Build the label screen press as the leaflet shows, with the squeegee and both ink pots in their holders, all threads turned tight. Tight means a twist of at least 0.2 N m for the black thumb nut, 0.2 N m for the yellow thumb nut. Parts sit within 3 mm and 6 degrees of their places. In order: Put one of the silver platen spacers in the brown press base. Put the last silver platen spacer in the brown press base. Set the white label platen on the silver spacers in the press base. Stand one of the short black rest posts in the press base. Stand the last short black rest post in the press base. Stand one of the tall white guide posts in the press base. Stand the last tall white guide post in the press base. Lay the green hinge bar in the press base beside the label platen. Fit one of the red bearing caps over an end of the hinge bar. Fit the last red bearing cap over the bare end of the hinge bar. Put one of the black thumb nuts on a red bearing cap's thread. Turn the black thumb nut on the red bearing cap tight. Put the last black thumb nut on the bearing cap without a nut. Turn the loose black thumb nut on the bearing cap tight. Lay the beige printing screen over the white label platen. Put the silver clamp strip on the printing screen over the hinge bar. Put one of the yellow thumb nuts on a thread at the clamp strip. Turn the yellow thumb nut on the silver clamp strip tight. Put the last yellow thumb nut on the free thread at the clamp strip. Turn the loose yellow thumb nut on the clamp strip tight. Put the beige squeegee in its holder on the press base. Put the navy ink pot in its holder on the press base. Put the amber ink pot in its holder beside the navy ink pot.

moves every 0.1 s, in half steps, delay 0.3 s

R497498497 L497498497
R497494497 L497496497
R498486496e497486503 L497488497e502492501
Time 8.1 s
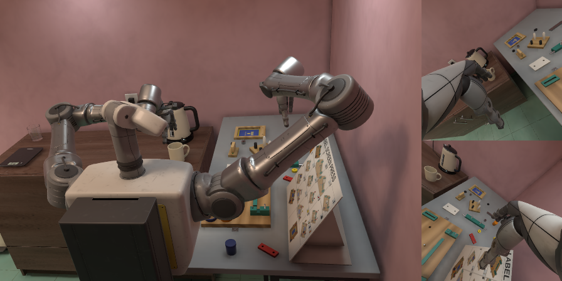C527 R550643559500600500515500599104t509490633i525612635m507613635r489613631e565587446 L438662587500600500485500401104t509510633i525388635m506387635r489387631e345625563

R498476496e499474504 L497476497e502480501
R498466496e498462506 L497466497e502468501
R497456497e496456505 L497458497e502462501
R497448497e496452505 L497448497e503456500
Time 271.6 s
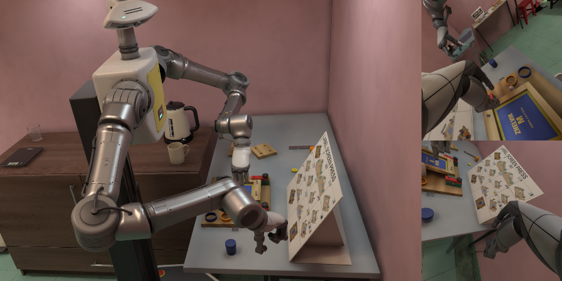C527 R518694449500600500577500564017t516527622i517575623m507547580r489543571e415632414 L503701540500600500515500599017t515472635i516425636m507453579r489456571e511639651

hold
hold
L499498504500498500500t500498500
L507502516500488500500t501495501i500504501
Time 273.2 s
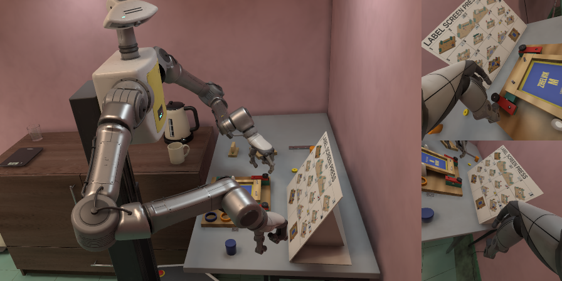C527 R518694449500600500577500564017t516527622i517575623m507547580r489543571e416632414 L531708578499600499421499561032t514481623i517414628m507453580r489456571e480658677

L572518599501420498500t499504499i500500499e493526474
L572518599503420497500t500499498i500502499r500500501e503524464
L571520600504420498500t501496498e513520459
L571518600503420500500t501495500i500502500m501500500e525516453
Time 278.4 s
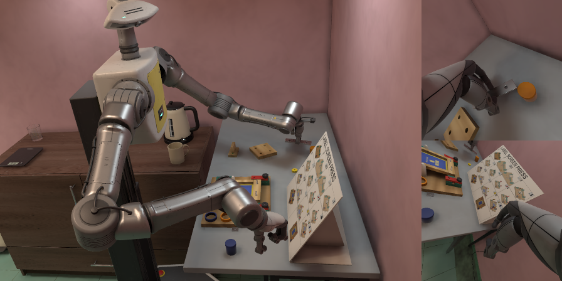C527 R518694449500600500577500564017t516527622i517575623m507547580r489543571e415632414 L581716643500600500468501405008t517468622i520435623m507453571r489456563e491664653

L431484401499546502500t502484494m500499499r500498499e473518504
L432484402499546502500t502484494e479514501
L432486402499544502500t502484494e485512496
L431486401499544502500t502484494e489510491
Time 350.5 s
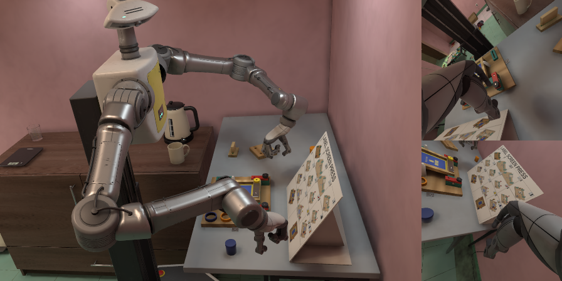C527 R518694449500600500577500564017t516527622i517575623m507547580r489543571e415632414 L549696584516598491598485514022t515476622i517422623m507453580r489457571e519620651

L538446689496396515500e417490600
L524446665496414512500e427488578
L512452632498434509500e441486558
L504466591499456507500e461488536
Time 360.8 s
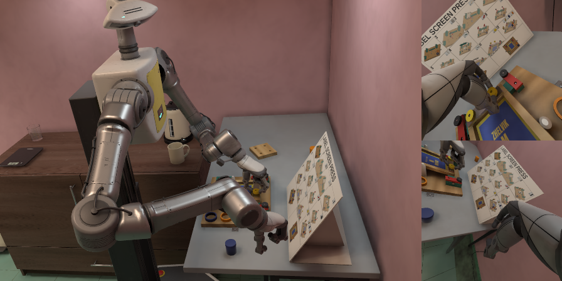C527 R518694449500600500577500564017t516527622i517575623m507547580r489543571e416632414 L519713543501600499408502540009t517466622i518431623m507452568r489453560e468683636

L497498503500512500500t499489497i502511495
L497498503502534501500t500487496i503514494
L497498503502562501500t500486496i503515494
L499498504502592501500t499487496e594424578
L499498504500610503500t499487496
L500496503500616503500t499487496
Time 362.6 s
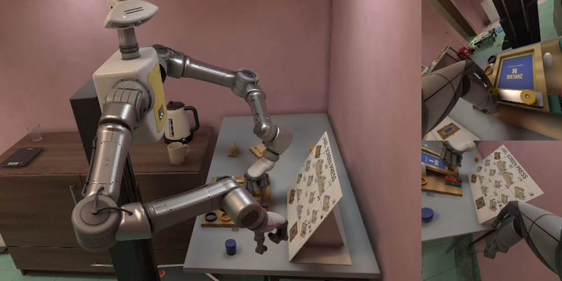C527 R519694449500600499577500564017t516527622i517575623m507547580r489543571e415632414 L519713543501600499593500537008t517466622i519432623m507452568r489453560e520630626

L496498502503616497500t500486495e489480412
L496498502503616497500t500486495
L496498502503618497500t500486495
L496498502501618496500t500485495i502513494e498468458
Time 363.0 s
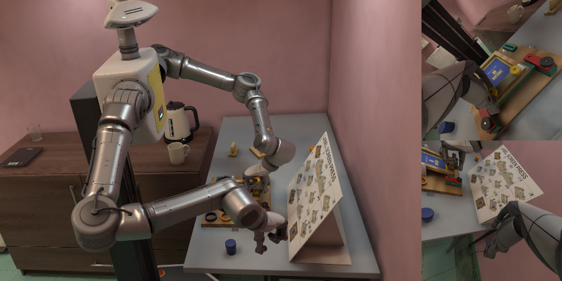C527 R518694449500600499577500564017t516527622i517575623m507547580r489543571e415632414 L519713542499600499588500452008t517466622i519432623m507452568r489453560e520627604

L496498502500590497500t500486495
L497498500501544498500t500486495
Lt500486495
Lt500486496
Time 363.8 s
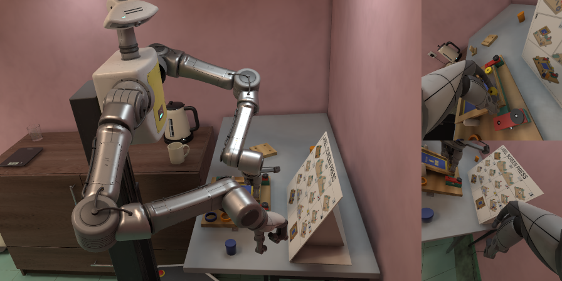C527 R518694449500600500577500564017t516527622i517575623m507547580r489543571e415632414 L518713543500600500499500400008t517466622i519432623m507452568r489453560e519620591

L499490502500422500500t500501500i500500499
L499490502498394499500t500501500i500500499
L500494503498388499500i500500499
L502498504500386500500t499504499i499497500e506520551
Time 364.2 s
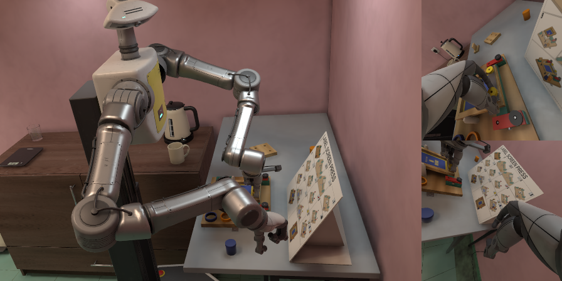C527 R518694449500600500577500564017t516527622i517575623m507547580r489543571e415632414 L518712542500600500511500401010t517468622i519430624m507452568r489453560e519621592

L499498504499386502500m500500501
L497498503497384500500m500501506r500502505e508518586
L499498504498386499500t500501500m500502508r500503507
L499498504497386500500t500501501m500501508r500503507e499516607
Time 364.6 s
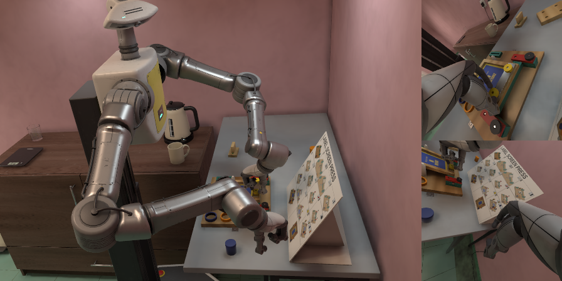C527 R518694449500600500577500564017t516527622i517575623m507547580r489543571e415632414 L519711542501600500581500441013t516469622i519429623m507452568r489453560e520626601

L496498505497384500500m500500506r500501506
L495498503497388500500i499499500
L496498502496398499500m500500502
L496498502496408499500m500500501r500500501
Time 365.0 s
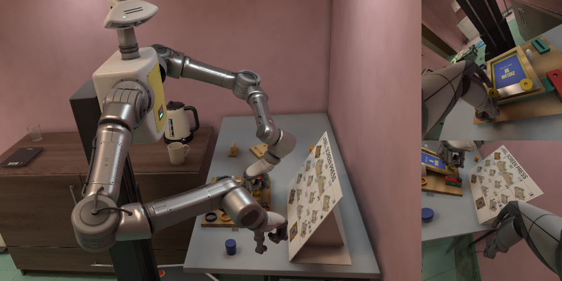C527 R518694449500600500577500564017t516527622i517575623m507547580r489543571e415632414 L519711542501600501597499524016t516472622i518427623m507453576r489456567e521629622

L497498503496418499500m500500501
L497498503497422497500
L497498503497420497500
L496498505497412497500
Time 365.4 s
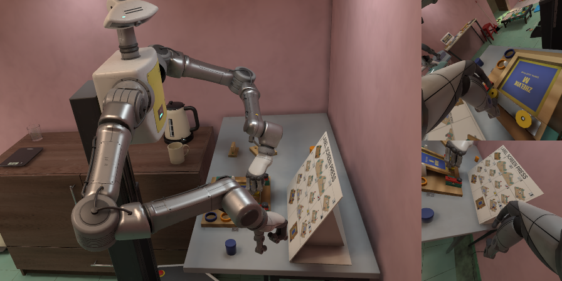C527 R518694449500600500577500564017t516527622i517575623m507547580r489543571e415632414 L519711543500600502552499586017t516473622i517426623m507453579r489456571e517632643

L496500505500400497500e389638513
L495500503498390496500
L493498502499386494500
L493498499501384496500
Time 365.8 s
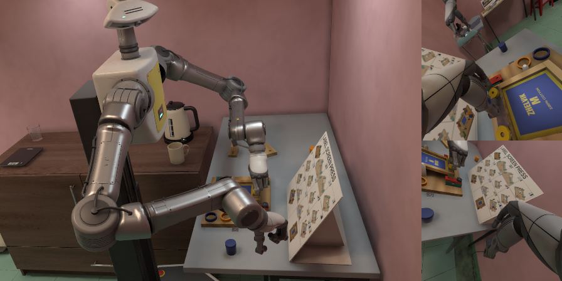C527 R518694449500600500577500564017t516527622i517575623m507547580r489543571e415632414 L519711543499600501492499600017t516473622i517426623m507453580r489457571e505648654

L494502498501384496500e403588391
L494504498501384496500
L497504497503384497500e428544363
L496502499503410497500
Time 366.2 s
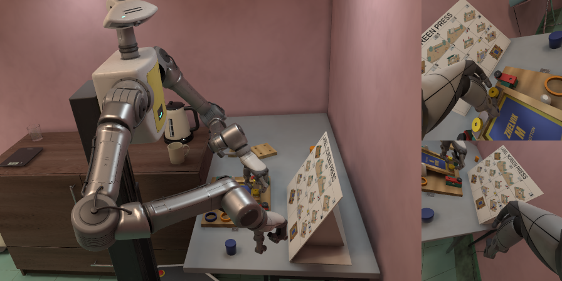C527 R518694449500600500577500564017t516527622i517575623m507547580r489543571e415632414 L518711544498600500420499560017t516473622i517426623m507453580r489457571e479676644

L496500499504458495500
L496498502503490497500
hold
hold
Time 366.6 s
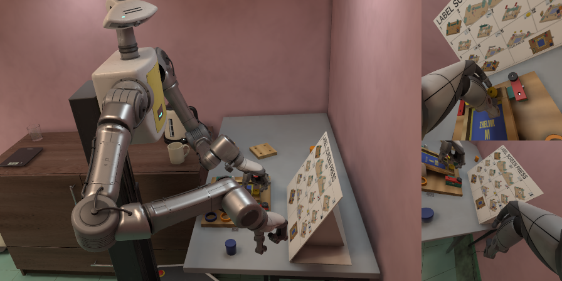C527 R518694449500600500577500564017t516527622i517575623m507547580r489543571e416632414 L518713543499600499401499485017t516473622i517426623m507453580r489457571e463686619

Lt500496500i500503501
Lt501495500i501506501
Lt501495500i501509500
Lt501494500i500500499
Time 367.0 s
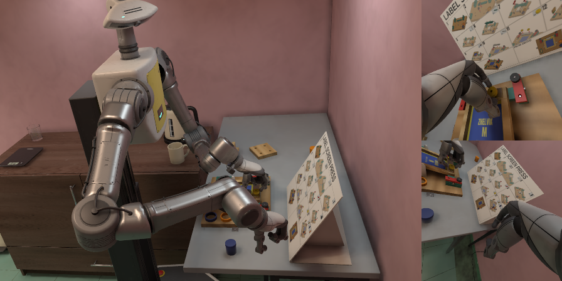C527 R518694449500600499577500564017t516527622i517575623m507547580r489543571e416632414 L518713543500600499402500480017t516473622i517426623m507453580r489457571e462687617

Lt501495500i500499499
Lt500497499i501505498
Lt500494497i502512496m500500497r500500498
Lt500494497i502513496r500500497
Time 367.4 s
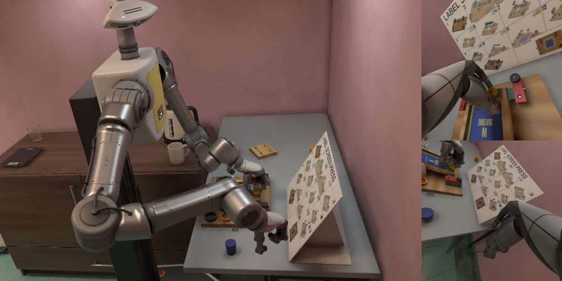C527 R518694449500600500577500564017t516527622i517575623m507547580r489543571e416632414 L518713543500600500402500480010t517467623i518429625m507453580r489457571e462686617

L499498502500512500500t500494498i501511497m500500496r500500497
L497496503502532501500t500492498i501511496m500500497r500500497
L497496503502560501500t500494498i501509497m500500497r500500497e539484570
L499498504500590500500t500494498m500500497r500500497
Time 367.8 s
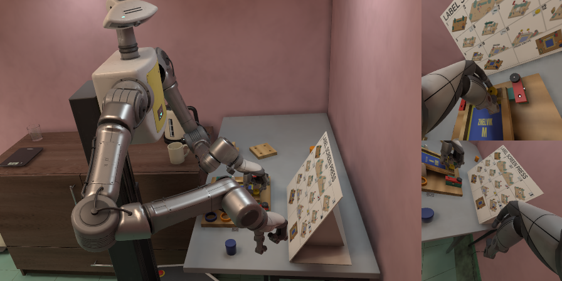C527 R518694449500600500577500564017t516527622i517575623m507547580r489543571e416632414 L518713543500600500402500480008t517466622i518430624m507453578r489456569e462686617

L499496504500608500500t500492497i502510496m500500497r500500497e577448618
L501496506499612502500t500491497i502512495m500500497r500499497
L501496506497614503500t500489497i502513495m500500497r500499497
L502496504497614503500t501488496i503514494m500500497
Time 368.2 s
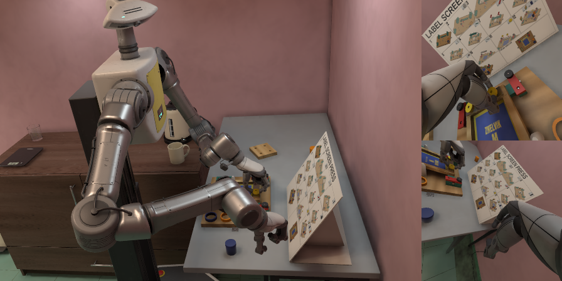C527 R518694449500600500577500564017t516527622i517575623m507547580r489543571e416632414 L518713543500600502403500523008t517466622i518430624m507453574r489456565e470683632

L502496504497610503500t501487495i503516493m500499498r500499498
L502496501499608504500t501487495m500499498
L500496500499598504500t501487496m500499499r500498499
L499494502499586504500t501487496m500499499
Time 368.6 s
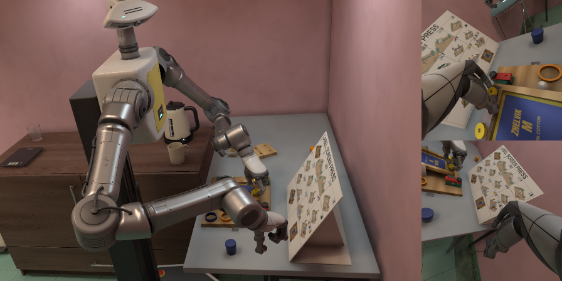C527 R518694449500600500577500564017t516527622i517575623m507547580r489543571e416632414 L519713543501600502454499589007t517466622i518431624m507453570r489455562e490665652

L497494500500578503500t501486496
L496494499500574503500t501486496i503515494
L496494499500578503500t501486495
L494494501500590503500t501485495i502514494
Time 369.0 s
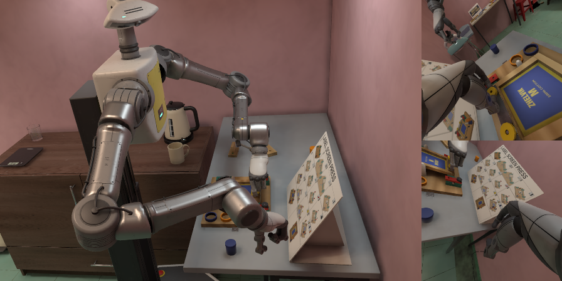C527 R519694449500600499577500564017t516527622i517575623m507547580r489543571e415632414 L519713543501600501525499597008t517466622i518431623m507452568r489453560e513636649

L497496500500600503500t501486495
L497496500502606501500t501486495
L497496500502612501500t501486495
L497496500503612500500t501486495e498490378
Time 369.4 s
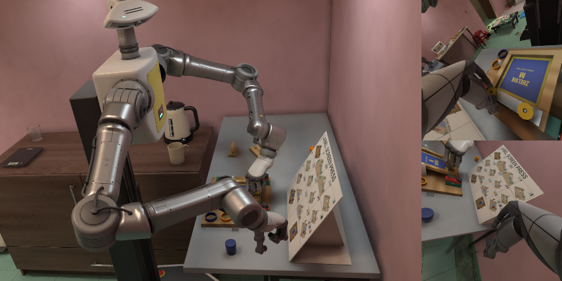C527 R518694449500600499577500564017t516527622i517575623m507547580r489543571e415632414 L519713543501600501576499565008t517466622i518432624m507451568r489453560e521627634

L497496500503612500500t501486495
L497496500503612500500t501486495
L497496500504614498500t501486495e486482412
L497496500503612497500t501486495
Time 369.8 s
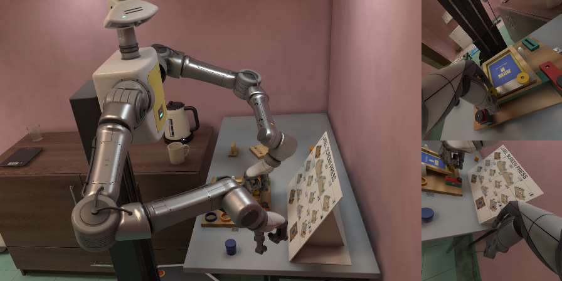C527 R518694449500600499577500564017t516527622i517575623m507547580r489543571e415632414 L519713543500600499599500488008t517466622i518432624m507451568r489453560e521627612

L496496502501612498500t501486495e493474445
L497496503501612498500t501486495
L497496503503588497500t501486495
L499496502503544497500t501486495
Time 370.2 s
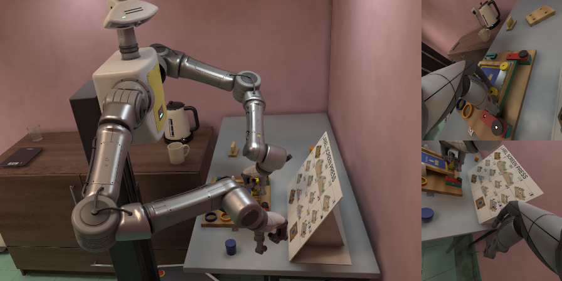C527 R518694449500600500577500564017t516527622i517575623m507547580r489543571e415632414 L519713542499600500557500418008t517466622i518431624m507451568r489453560e519623595

Lt501486495
Lt501488496i502512495
L499496502498500499500t500493498i501508497
Lt500494499i501506498
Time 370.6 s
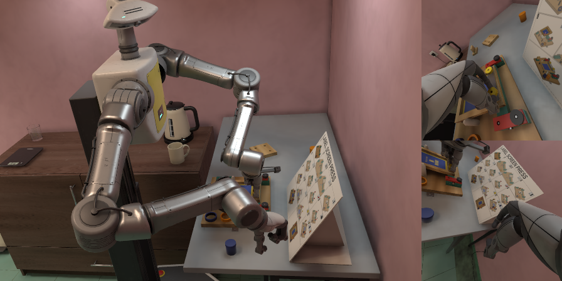C527 R518694449500600500577500564017t516527622i517575623m507547580r489543571e415632414 L518713543499600501500501400008t517466622i518431624m507451568r489453560e519619590

Lt500494498
Lt500494498i501507497
L499498502500498500500t500495498i501506498
L499496502500494500500t500498500i500502500
L499494502498482499500t500501500i500499500
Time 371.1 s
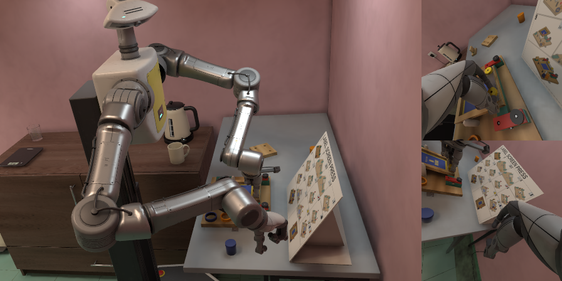C527 R518694449500600500577500564017t516527622i517575623m507547580r489543571e415632414 L518713543500600501499501400009t517466622i518431624m507451568r489453560e519619590

L499492502498444499500
L499490502500406500500t500501500i500500499e499520517
L497494503500388500500t500501500i500500499e503520528
L500496503498384499500t500503500i500497500
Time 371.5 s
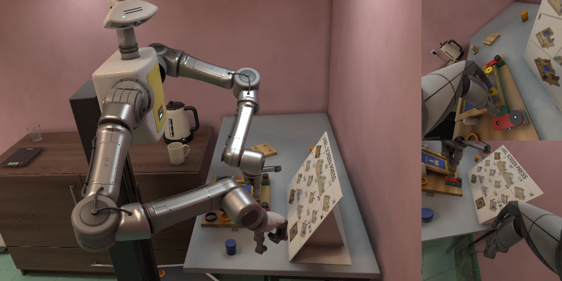C527 R518694449500600500577500564017t516527622i517575623m507547580r489543571e415632414 L519712542500600501506501400010t517467623i518429625m507451568r489453560e519619591

L500498503498384499500t499505500m500501504r500501503
L499498504497384500500i500498500m500502507r500501506e510518577
L498498506497384500500m500502508r500501506
L497498503498384499500i500500499m500500507r500501506e504512603
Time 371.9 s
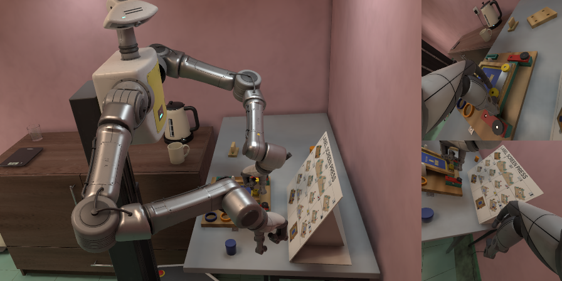C527 R518694449500600500577500564017t516527622i517575623m507547580r489543571e415632414 L519711542501600501574500433013t516469622i518428624m507451568r489453560e520623598

L496498502497384500500m500500505r500502505
L495498503497388500500e494502613
L496498505496392499500m500500502r500501502
L496498505497402497500
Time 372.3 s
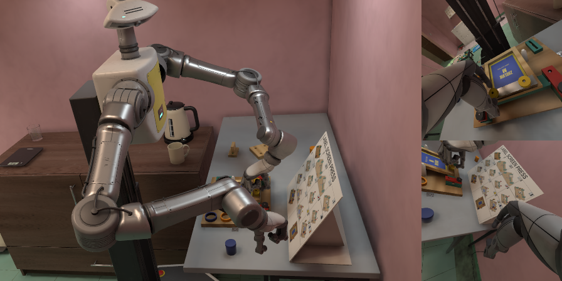C527 R518694449500600500577500564017t516527622i517575623m507547580r489543571e415632414 L519711543501600502599499515017t516473622i518426624m507453576r489455567e522626618

L496498502497416497500
L494498501496424499500
L496498502496424499500e448578561
L496500505497420497500
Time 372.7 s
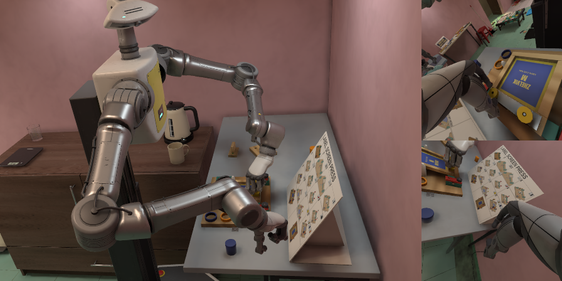C527 R518694449500600500577500564017t516527622i517575623m507547580r489543571e415632414 L519711543500600503557498582017t516473622i518426624m507453580r490457571e520626640

L496500505498408496500
L495498503498394496500
L493498502498388496500
L492500501499386494500
